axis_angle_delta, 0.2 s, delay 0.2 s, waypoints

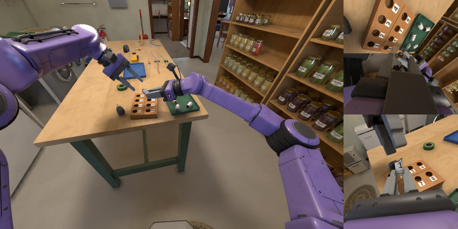R 610 72 102, 24 91 -34, 96 -26 -2, 19. L 621 127 149, 4 -62 -79, 42 -70 57, 40. Camera 133 -4 411, 74 -3 -68, -5 -100 0

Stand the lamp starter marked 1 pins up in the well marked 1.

right position: 0.0 -0.1 0.0; rotation: -0.99 0.11 0.11 0.8; gripper: 0.0
left position: 0.0 -0.4 -0.4; rotation: 0.85 -0.25 -0.46 0.6
